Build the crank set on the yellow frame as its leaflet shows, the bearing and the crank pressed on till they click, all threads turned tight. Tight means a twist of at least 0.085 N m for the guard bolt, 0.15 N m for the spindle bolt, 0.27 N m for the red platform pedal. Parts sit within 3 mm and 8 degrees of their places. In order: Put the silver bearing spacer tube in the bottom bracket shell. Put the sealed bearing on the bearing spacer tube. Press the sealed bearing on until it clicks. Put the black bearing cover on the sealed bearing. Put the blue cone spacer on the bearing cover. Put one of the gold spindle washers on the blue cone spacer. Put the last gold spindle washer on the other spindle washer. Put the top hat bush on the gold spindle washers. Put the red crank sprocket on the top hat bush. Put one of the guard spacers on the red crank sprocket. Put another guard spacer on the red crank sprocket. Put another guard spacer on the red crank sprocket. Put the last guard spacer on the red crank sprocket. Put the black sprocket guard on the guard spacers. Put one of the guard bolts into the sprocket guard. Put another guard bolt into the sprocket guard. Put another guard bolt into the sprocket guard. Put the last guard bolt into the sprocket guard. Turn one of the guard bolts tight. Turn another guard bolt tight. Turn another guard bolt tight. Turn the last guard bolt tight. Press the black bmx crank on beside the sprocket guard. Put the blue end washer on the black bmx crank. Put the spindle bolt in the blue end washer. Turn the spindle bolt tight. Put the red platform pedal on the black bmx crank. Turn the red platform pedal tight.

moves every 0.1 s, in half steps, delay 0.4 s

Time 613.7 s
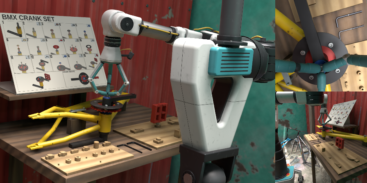C513 R481595621500600500481500402005t500492665i509504666m492505666e570536639

R502500498500634500500e506498502
R502500498500634500500
R502500498500632500500
R502500498498632500500
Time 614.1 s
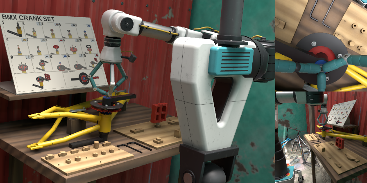C513 R481595621500600501414500448005t500492665i509505666m492506666e570536639

R502500498500634500500e508498502
R502500498500634500500
R502500498500634500500
R502500496500634500500
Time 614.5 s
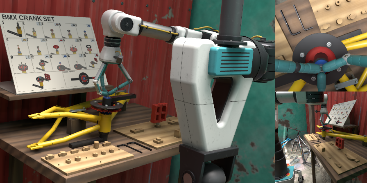C513 R481595621500600501402500519005t500492665i509505666m492506666e570535639

R502500496500634502500e506496502
R502500496500634500500
R502500496500634500500
R502500496500632500500
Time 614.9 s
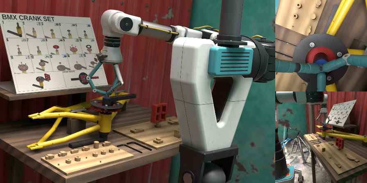C513 R481595621500600500457500590005t500492665i509504666m492505666e570535639

R500500496502624500500
R500500496502586500500e502496500
R500500496500544500500
hold
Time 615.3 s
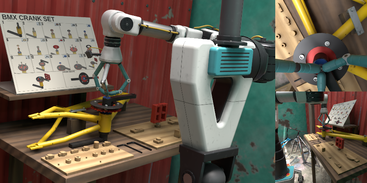C513 R481595621500600500529500596005t500492665i509504666m492505666e570534639

hold
hold
R500500496502498500500t500506497i491495495m509494495
R500500496502488500500t500502499i497498498m503498498
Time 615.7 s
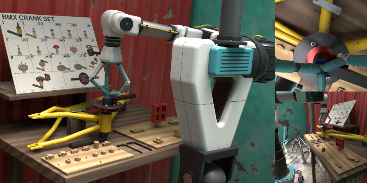C513 R481595621500600500578500563005t500492665i509504666m492505666e570533639

R500500496500450500500t500499500i501500500m499500500
R500500496500406500500t500498500i501501500m499501500
R500500496500378500500t500497500i502501500m498501500
R500500498500368500500t500497500i502501500m497502500e506504502
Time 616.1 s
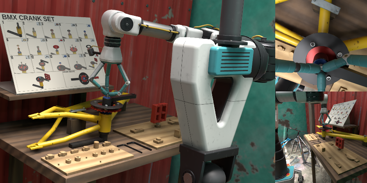C513 R481595621500600500578500563005t500492665i509504666m492505666e570533639

R500500498500366500500i502501500m498501500
R500498498500366500500
R500496496500366500500t500499501
R500496496500366500500t500498502i501501501m499500501e502502500
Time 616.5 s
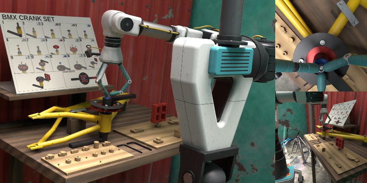C513 R481596621500600500532500595009t500490665i510506666m490506666e570534639

R500498498500366500500t500498502
R500498498502366500500t500498502
R498498498500366500500
R498498498500366500500m499500500e500502500
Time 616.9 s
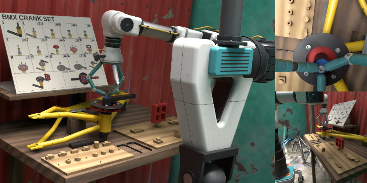C513 R481596621500600500450500587013t500488665i512506666m489507666e570535639

R498498498500366500500
R500498496502366500500
R500498496502366500500
R500498496500366500500e500500500
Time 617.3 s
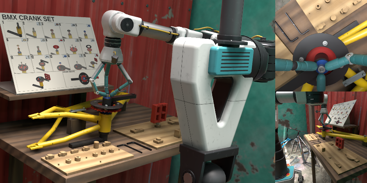C513 R481596621500600500401500511015t500486668i512507667m488507667e570535639

R500498498500366500500
R500498498500366500500
R500498496502366500500
R500498496502366500500
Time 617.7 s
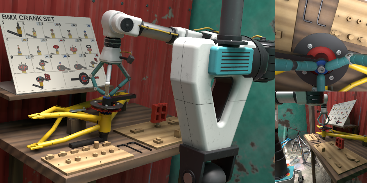C513 R481596621500600500426500433016t500486668i512507667m487507667e570536639

R500498496502366500500e500500500
R500498496500366500500
R500496498500366500500
R500498498500366500500
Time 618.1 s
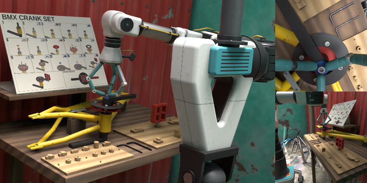C513 R481596621500600500490500400016t500486668i512507667m487507667e570536639

R500498498502366500500e500500500
R500498496502366500500
R500496496500366500500
R500498496500374500500
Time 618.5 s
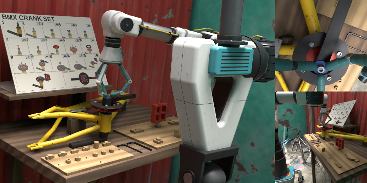C513 R481596621500600500575500434016t500486668i512507667m487507667e570537639

R500498498500412500500
hold
hold
hold
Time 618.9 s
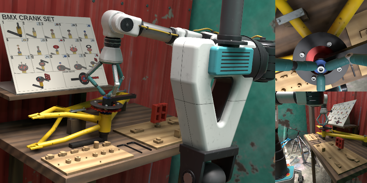C513 R481596621500600500600500501016t500486668i512507667m487507667e570537639

hold
Rt500505500i496498500m504498500
R500498496500502500500
R500498496500504500500t500505500i496498500m504498500
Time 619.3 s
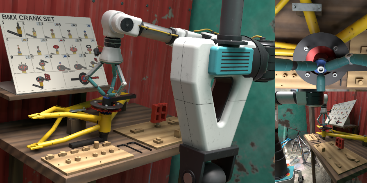C513 R481596621500600500596500529016t500486668i512507667m487507667e570537639

R500498496500512500500t500501499i500499500m501500500
R500498498500550500500t500505497i495497497m505497497e504496502
R500500498500592500500t500509494i490494494m510494494
R500500498500622500500t500509494i488494493m510494493
R500500496500630500500t500505497i491496495m508495495
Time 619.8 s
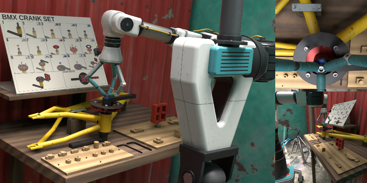C513 R481596621500600500596500527009t500489668i510506668m490506668e570537639

R500500498500632500500t500505497i490497495m507493495e502498500
R500500498500634500500t500506497i490497494m508493494
R500500498500634500500i489496494m509492494
R500500498500634500500
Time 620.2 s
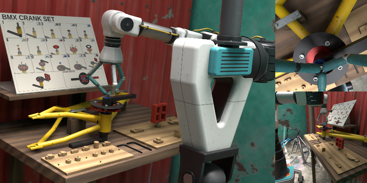C513 R481596621500600500592500462005t500493665i509503666m492506666e570537639

R500500498500634498500t500507496i487496493m510491493e500498500
R500500498500634500500
R500500498500634500500
R500500498500634500500e506498502
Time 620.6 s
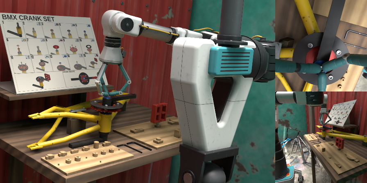C513 R481596621499600500543500410005t500493665i509504666m492506666e570536639

R500500498500634500500
R500500498500634500500
R500500498500634500500
R500500498500634500500e502498500
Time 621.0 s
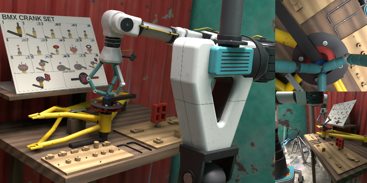C513 R481596621500600500452500412005t500493665i509504666m492506666e570536639

R502500498500634500500
R502500498500634500500i486497493m510490493
R502500498500634500500
R502500498500634500500e504498502
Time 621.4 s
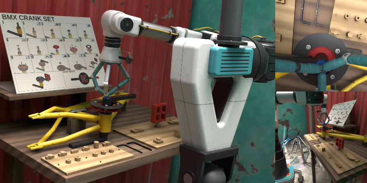C513 R481596621500600500403500477005t500493665i509504666m492506666e570536639

R502500498500632500500
R502500496500632500500
R502500496500634500500
R500500496500634502500m509489492e508496502
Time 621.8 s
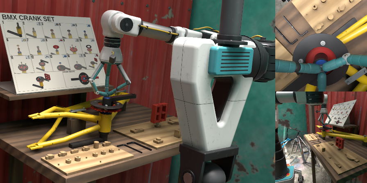C513 R481596621500600500418500557005t500493665i509504666m492506666e570535639

R500500496500634502500
R500500496500634500500
R500500496500634500500
R500500496500626500500
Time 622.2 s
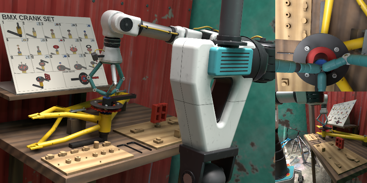C513 R481596621500600500487500599005t500493665i509504666m492506666e570535639

R500500496502586500500
R500500496500542500500
hold
R500500496500502500500
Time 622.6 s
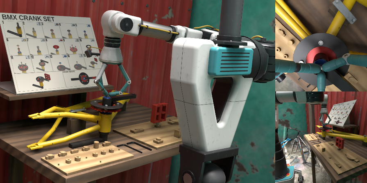C513 R481596621500600500565500576005t500493665i509504666m492505666e570534639

hold
hold
Rt500506497i489498494m507493495
R500500496500488500500t500502499i496499498m503497498e502496500
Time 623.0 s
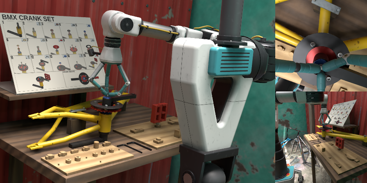C513 R481596621500600500578500563005t500492665i509504666m492505666e570534639

R500500496500448500500t500499500i501500500m499500500
R500500496500404500500t500498500m499501500
R500500496500374500500t500497500i502501500m498501500
R500500496500364500500t500497500i502501500m498502500e500504500
R500500496500360500500i502501500m498501500
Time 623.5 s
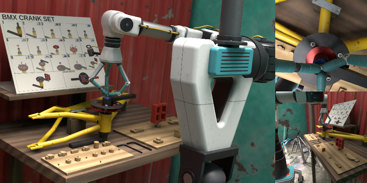C513 R481596621500600500575500566005t500492665i509504666m492505666e570534639

R500498498500360500500t500498500i502501500
R500496498500362500500t500499501
R500496498500364500500t500498502i500501501m499500501e500502500
R498498498500362500500t500498502i500501501m499501501
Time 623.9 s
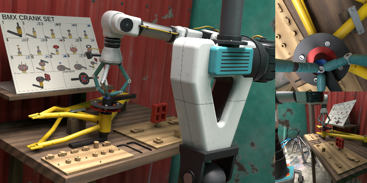C513 R481596621500600500498500600012t500489665i511506666m489507666e570534639

R500498498500362500500
R500498498500362500500t500499501e500502500
R500498498500362500500
R498498496500362500500
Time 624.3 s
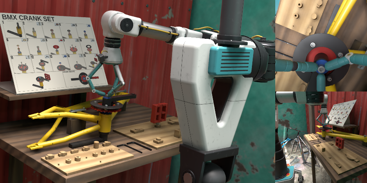C513 R481596621500600500430500572014t500487666i513507667m488507667e570535639

R498498496500362500500
R500498496500362500500e500500500
R500498498500362500500
R500498498500364500500
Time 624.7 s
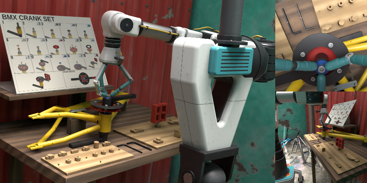C513 R481596621500600500402500482016t500486668i513507667m488507667e570536639

R500498496500364500500
R500498496502362500500e500502500
R500498496502362500500
R500496496500362500500
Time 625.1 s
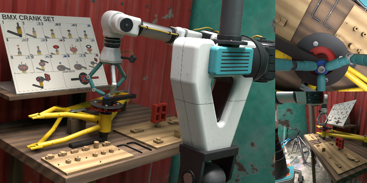C513 R481596621500600500450500414016t500485668i513507667m488507667e570536639

R500498496500362500500
R500498498500362500500e506500502
R500498496500362500500
R500496498500362500500
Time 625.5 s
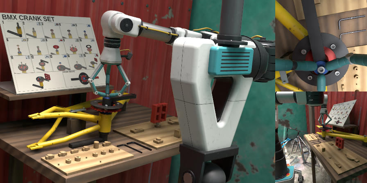C513 R481596621500600500533500406016t500485668i513507667m488507667e569536639

R500498496500370500500
R500498498500410500500
hold
hold
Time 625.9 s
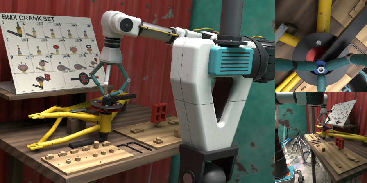C513 R481596621500600500593500464016t500485668i513507667m488507667e569537639

hold
hold
Rt500505500i496498500m504497500
R500498496500502500500
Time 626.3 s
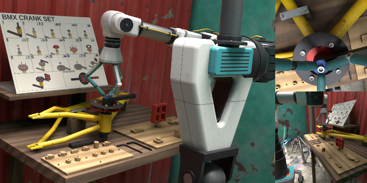C513 R481596621500600500600500503016t500485668i513507667m488507667e569537639

R500498496500504500500t500505500i496498500m504497500
R500498496500504500500t500501499i500499500m501500500
R500498498500504500500t500509494i491494494m510495494
R500498498500504500500t500517488i481489486m519489486
R500498498500504500500t500521485i475486480m525485480
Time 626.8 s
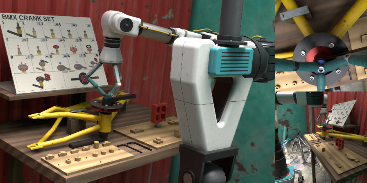C513 R481596621500600500600500502009t500489668i510506667m490505668e569537639

R500500498500504500500t500517488i474487481
R500498498500504500500
R500498498500508500500t500517489
R500498498500532500500i474488481e506496502
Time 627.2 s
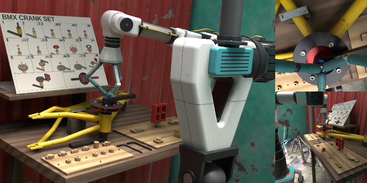C513 R481596621500600500600500499005t500493665i509504667m492506667e569537639

R500498498502560500500
R500498498502578500500
R500498498500584500500
R500498498500584502500
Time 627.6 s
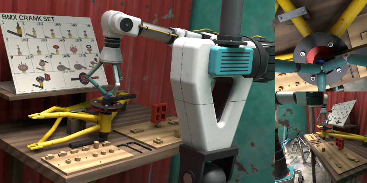C513 R481596621500600500600500491005t500493665i509504667m492506667e570537639

R500498498500586502500
R500498498500586500500t500516490i473489480e502496500
R500498498500586500500
R500498498500584500500
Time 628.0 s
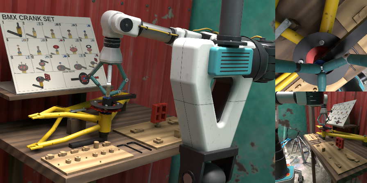C513 R481596621500600500583500444005t500493665i509504667m492506667e570537639

R500498498500584500500
R500498498500584500500
R500498498500586500500
R500498498500586500500t500516491i472489480m524484480e504496502
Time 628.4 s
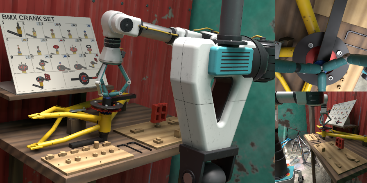C513 R481596621500600500543500410005t500493665i509504666m492506667e570536639

R500498498500586500500
R500498498500584500500
R500498498500584500500t500515491i472490479m524483479
R500498498500584500500
